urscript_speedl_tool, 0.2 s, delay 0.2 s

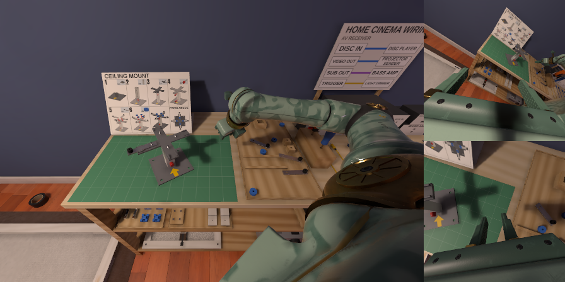R 55 389 461, -17 87 46, 85 -11 51, 30. L -420 215 -150, 1 48 87, 93 -32 17, 110. Base. Head -40 43. Camera 532, 0 68 74, 100 0 0

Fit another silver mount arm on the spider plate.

speedl(in_tool([-0.096, 0.269, 0.058, 0.06, -0.03, 0.18]), a=5) # right
rq_move(186) # right
speedl(in_tool([0.000, 0.000, 0.000, 0.00, 0.00, 0.00]), a=5) # left
rq_move(0) # left
set_base([0.000, 0.000, 0.00])
set_head([0.00, 0.00])
